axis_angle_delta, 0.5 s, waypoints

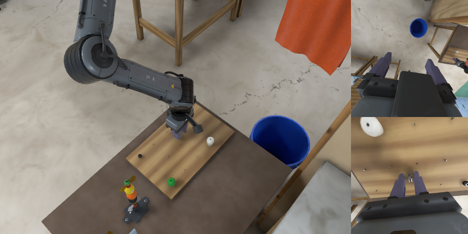R 321 -294 35, 0 0 -100, 7 -100 0, 26. L 541 374 592, 0 0 -100, 0 -100 0, 94. Base. Camera 710 -742 1040, -37 40 -84, 74 68 0

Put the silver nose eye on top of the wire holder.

right position: -0.1 0.0 -1.4; rotation: 0.08 -0.15 0.98 0.5; gripper: 0.8
left position: 0.0 0.0 0.0
base: 0.0 0.0 0.0
